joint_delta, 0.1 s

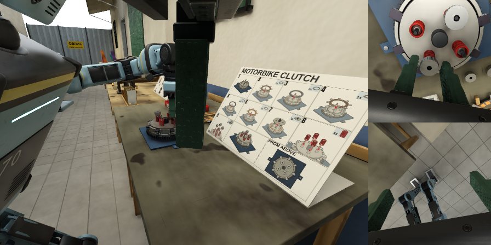R joints 159 65 -90 111 -61 114 -107, 398 -338 253, 0 0 -100, -35 -94 0, 110. L joints 125 47 -78 108 97 -103 -138, 488 226 99, -1 0 -100, 34 94 0, 32. Torso joints 336. Base. Camera 389 -398 307, 21 91 -36, 98 -22 1

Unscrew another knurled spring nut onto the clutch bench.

L490498512501494493341500 B500500500
